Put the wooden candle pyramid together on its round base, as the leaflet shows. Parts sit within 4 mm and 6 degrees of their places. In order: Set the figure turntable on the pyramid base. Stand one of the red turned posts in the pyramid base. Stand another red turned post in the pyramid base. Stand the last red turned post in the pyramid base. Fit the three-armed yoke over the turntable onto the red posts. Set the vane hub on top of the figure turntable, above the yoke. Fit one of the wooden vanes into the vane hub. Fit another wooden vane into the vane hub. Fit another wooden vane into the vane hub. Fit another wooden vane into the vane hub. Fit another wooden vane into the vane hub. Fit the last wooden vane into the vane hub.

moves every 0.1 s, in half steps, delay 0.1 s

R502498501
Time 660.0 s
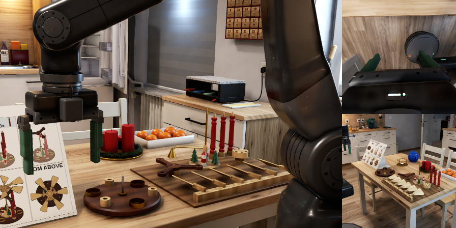C510 R456555420500600500579500561110e532445414

B501497500
B503489499
B506478497
B508466495
B511457495
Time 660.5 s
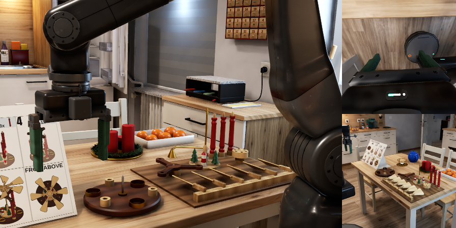C510 R460555425500600500579500561110e535445418

B513449494
B514443493
B515438492
B516435492
B516435492
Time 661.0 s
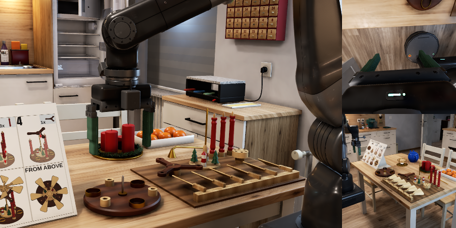C510 R479555452500600500581500559110e554445442

B516437492
B515441493
B513446493
B511453494
B509462495
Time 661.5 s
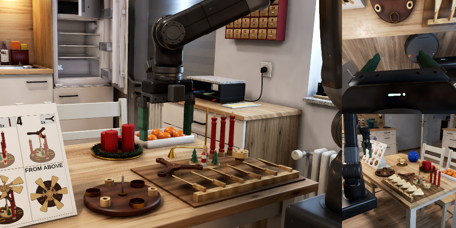C510 R501555481500600500582500557110e575445469

B507473497
B504484498
hold
hold
hold
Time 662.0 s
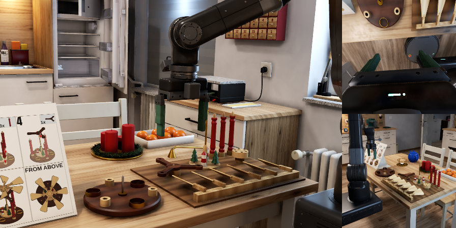C510 R508555490500600500583500556110e584445479

hold
hold
R506498521500500500496
R513496542500500500489
R519494569
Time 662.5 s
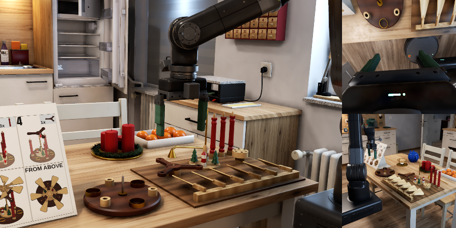C510 R509555492500600500583500556110e584445479

R523492589500500500481
R524494601
R524494601500500500492
R524494601
R527494603502500499492
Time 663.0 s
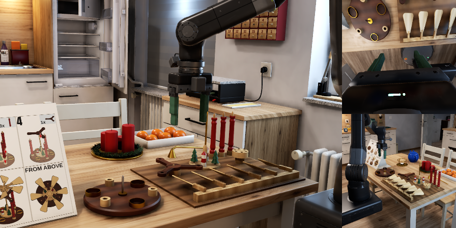C510 R515554517500600499583500556083e586444487

R527494603
R527494603502500501493
R525496603
R524496601500500500492
R524496601
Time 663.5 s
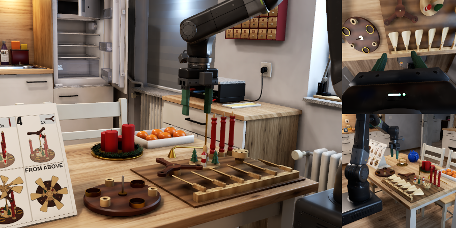C510 R521553544500600500583500556060e585446496

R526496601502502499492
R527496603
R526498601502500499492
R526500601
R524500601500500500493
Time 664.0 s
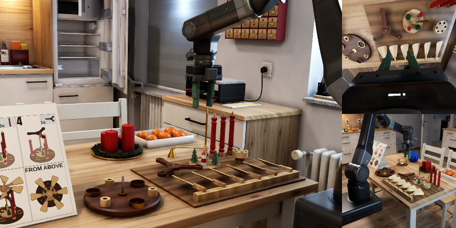C510 R528552572500600500583500556044e582449509

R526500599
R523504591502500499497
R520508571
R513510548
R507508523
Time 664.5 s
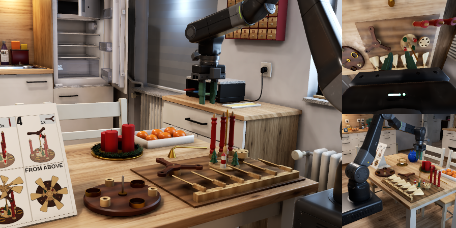C510 R534554595500600500583500556034e579456523

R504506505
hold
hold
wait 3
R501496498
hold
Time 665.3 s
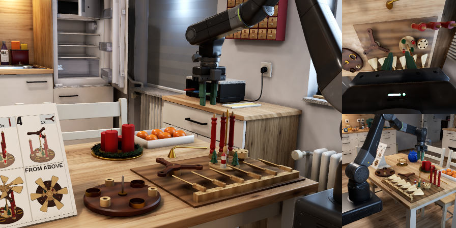C510 R534555597500600500583500556034e579457526

hold
hold
R516490497
R534482494
R558488493
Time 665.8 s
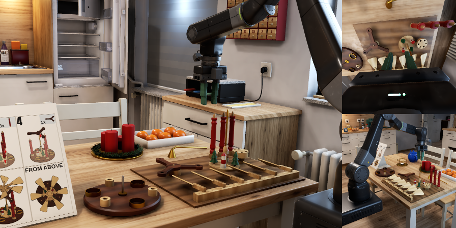C510 R536554597500600500583500556034e579457525

R574498490
R569506492
R548506494
R524506497500500500500
R508506498
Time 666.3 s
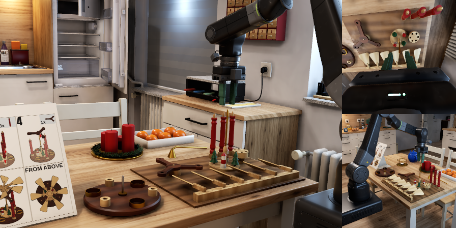C510 R551554595500600500583500556034e588452522

hold
hold
hold
R501520498500500500495
R501542498
R502560499500500500493
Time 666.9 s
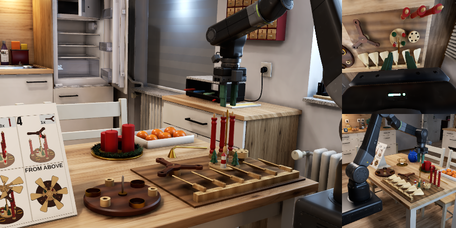C510 R551556595500600500583500556034e588452522

R502564499500500500493
R501558498
R501544498501500502495
R501524498
hold
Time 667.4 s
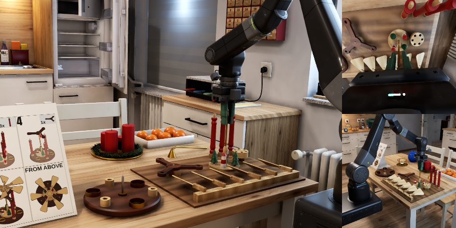C510 R551572595500600500583500556017e583457528

hold
R500498500500500500493
hold
R501500498500500500497
hold
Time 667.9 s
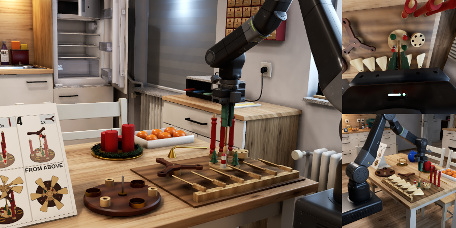C510 R551573595500600500583500556010e583457529

R501498498500500500497
hold
hold
R502498499500500500504
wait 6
R501478498
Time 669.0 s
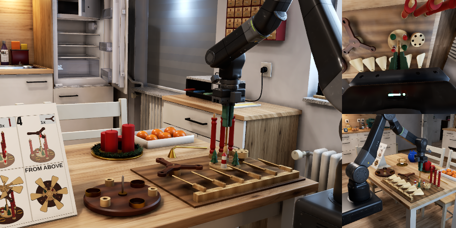C510 R551573595500600500583500556005e583457529

R501454498
R499424498
R496406495
R472418471
R445446442
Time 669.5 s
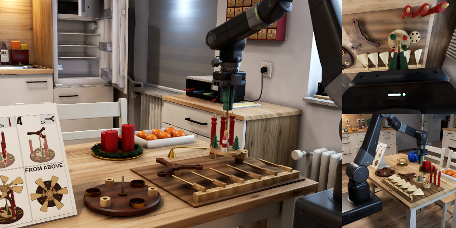C510 R550556594500600500583500556005e587453523

R425468425
R421478419
R421484419
R421486419
R421488419
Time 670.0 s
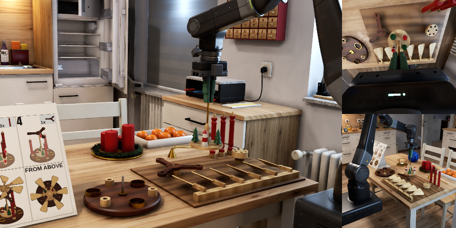C510 R530549574500600500583500556005e584449511

R423490419
R423492419
R421492419
R421494419
R423494419
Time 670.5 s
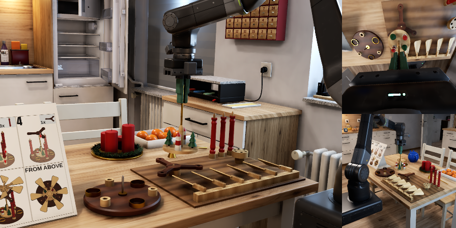C510 R508547552500600500583500556005e577450503

R423496419
R423496419
R423498419
R424498421
R424502421
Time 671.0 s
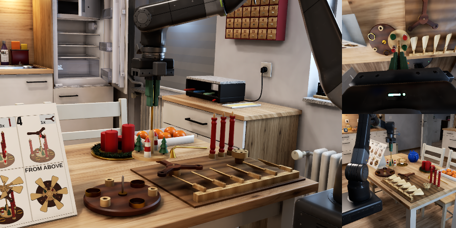C510 R487547531500600500583500556005e567454495

R427506426
R445510442
R463512461
R483510480
R496506493
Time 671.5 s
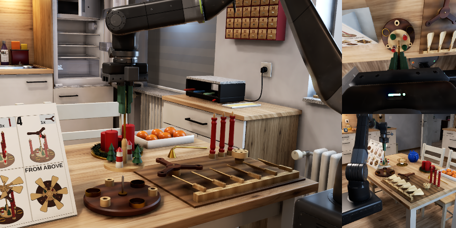C510 R471549515500600500583500556005e555461489

hold
R504500501
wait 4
R502496501
R504496501
hold
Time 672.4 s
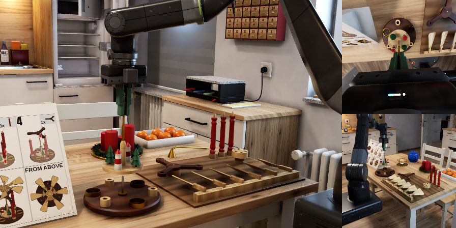C510 R471550515500600500583500556005e555461489

hold
hold
R502510501
R502522501
R502524499
R502518499
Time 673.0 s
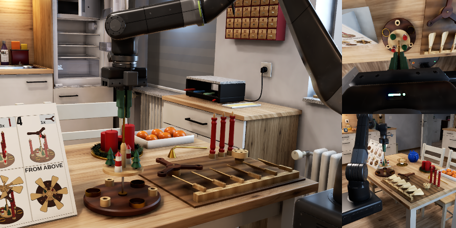C510 R471553515500600500583500556005e554462489

R502514499500500500500
R502514499
R504522499
R504532499
R502540501
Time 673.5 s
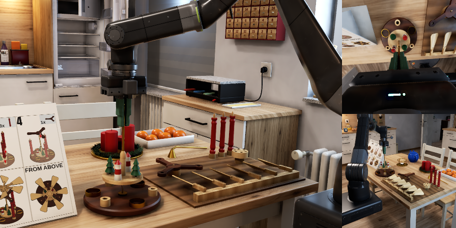C510 R471558515500600500583500556005e552463490

R502540499
R502532499
R504522499
hold
hold
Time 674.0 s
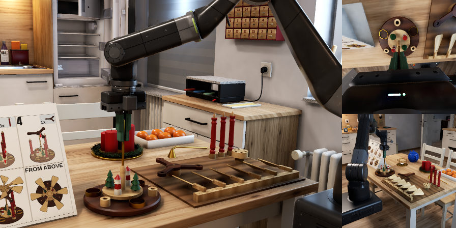C510 R471568515500600500583500556005e549466490

R502498499500500500518
hold
hold
hold
hold
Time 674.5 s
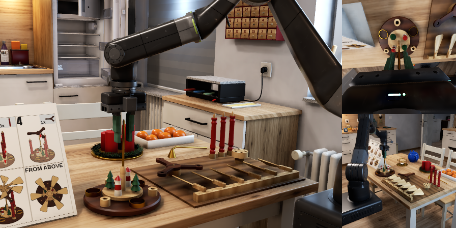C510 R471568515500600500583500556023e549466490

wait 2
R502474501
R502450501
R504422501500498500500
R508406506500496500503
R521406527500492500500
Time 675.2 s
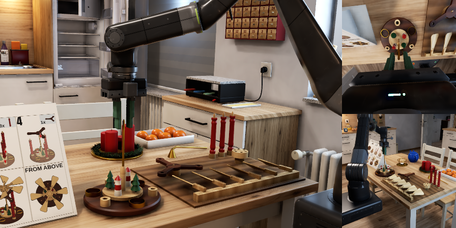C510 R471556516500600500583500556023e552463490

R539422553500486500500
R554446574500482500500
R559466585500482500500
R562484588500484500500
R563492590500484500503
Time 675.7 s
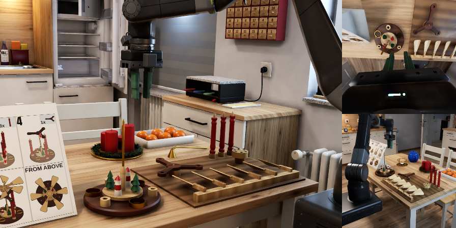C510 R483541533500600499574501567026e563456495

R565498589502484499500
R565502589502484499500
R565506589500482500500
R563510592500482500503
R565514589502484499500
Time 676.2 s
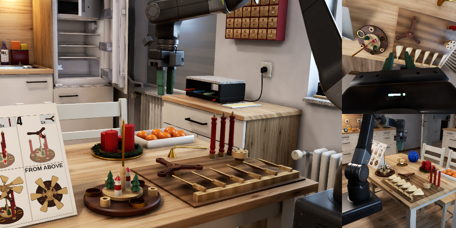C510 R499542557500600499562501578032e570454504

R565516589502484499500
R564516587502484499500
R562516588500484500503
R562518588500484500500
R562522588502484499500
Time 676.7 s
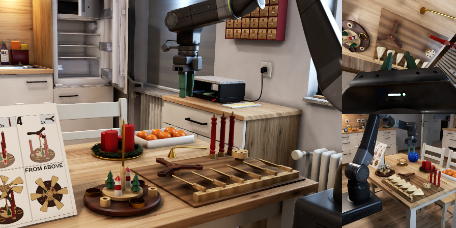C510 R516546581500600499550501587035e574455515

R562524588502482499500
R562526586502482499500
R562528586500484500500
R561530584500484500504
R558532583502484499500
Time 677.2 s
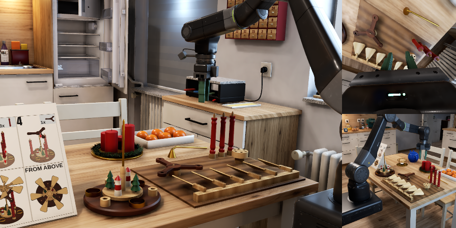C510 R532554605500600499535501594035e576460529

R555534577502484499500
R541534559502488501500
R528530537502492501500
R513518517
R506508505
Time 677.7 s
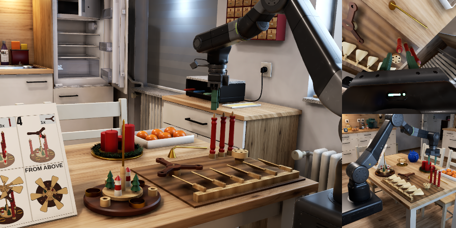C510 R543563621500600500525500597039e578468542

hold
hold
R499498498
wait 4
R499500496
hold
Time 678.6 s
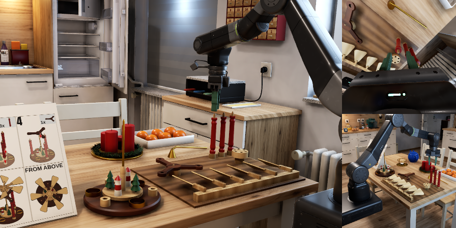C510 R543563621500600500525500597039e578468543

hold
hold
R501518498500500500497
R499540498
R499558498
R499564498
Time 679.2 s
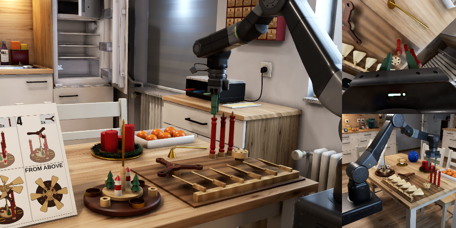C510 R543568621500600500525500597039e577470544

R501558498500500500495
R501544498
R501524498
hold
hold
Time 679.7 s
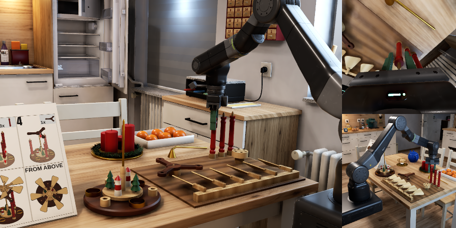C510 R543581621500600500525500597031e574475547

R501498498500500500493
hold
R500498500500500500493
R500498500
R501498498500500500493
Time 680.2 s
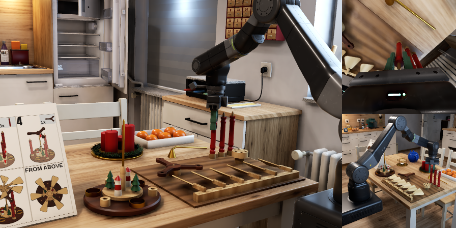C510 R543581621500600500525500597021e574475547

R501498498
hold
hold
R502484499
R501466498
R499454496
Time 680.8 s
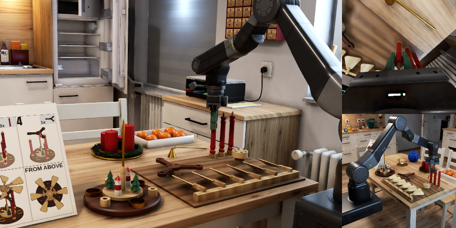C510 R543580621500600500525500597020e574474547

R494454487
R480462460
R465470431
R456476411
R458480402
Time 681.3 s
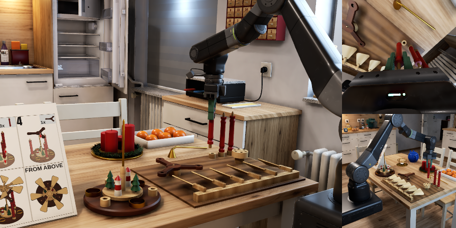C510 R539570613500600500525500597020e575467539

R461484399
R463488398
R465488398
R467488397
R469490397
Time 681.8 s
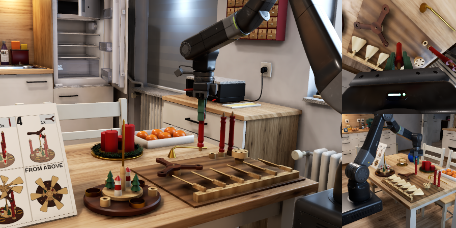C510 R528566586500600500525500597020e574458523

R470492394
R470492394
R471492396
R471492396
R469492397
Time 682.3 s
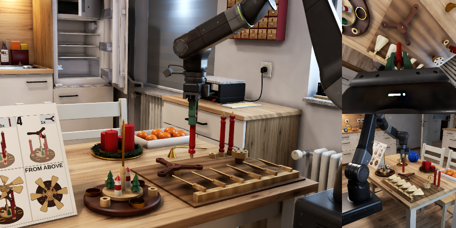C510 R519564558500600500525500597020e575452507

R469494397
R467494397
R465494398
R465494398
R461494399
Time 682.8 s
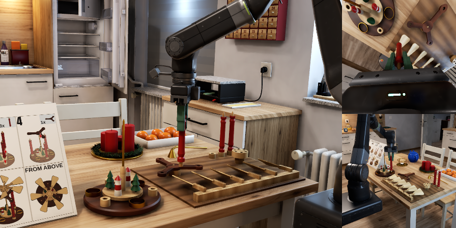C510 R509563531500600501525499597020e575450494

R458494402
R452496404
R445496408
R437498415
R427498426
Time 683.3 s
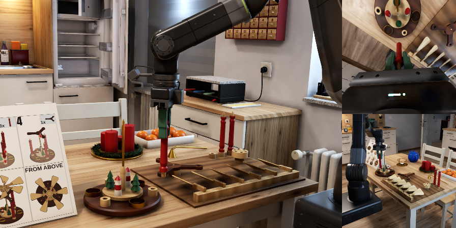C510 R496562504500600501525499597020e570451484

R416500444
R406504466
R403510496
R407514518
R430520525
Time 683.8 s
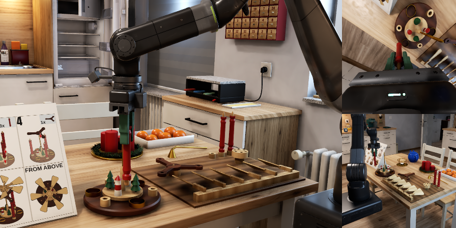C510 R473563492501600500525500597020e554461479

R458522521
R483514512
R497506505
R502502501
hold
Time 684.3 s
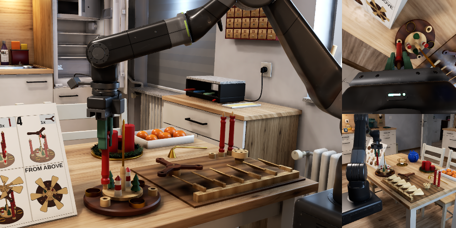C510 R462567496500600500525500597020e545470481

hold
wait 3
R504496501
hold
hold
hold
